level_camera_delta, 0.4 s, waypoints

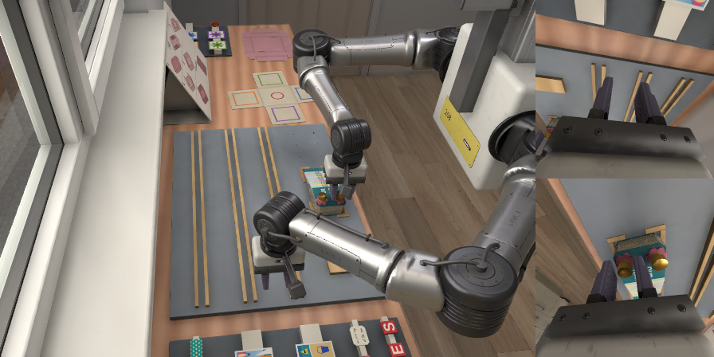R 209 814 871, 0 100 0, -100 0 -6, 29. L 41 779 578, 0 100 0, -99 0 -13, 35. Base. Camera 894, 2 66 75, 100 -3 0

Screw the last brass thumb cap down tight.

R500500500500392500500 L500500500501500501500 B500500500
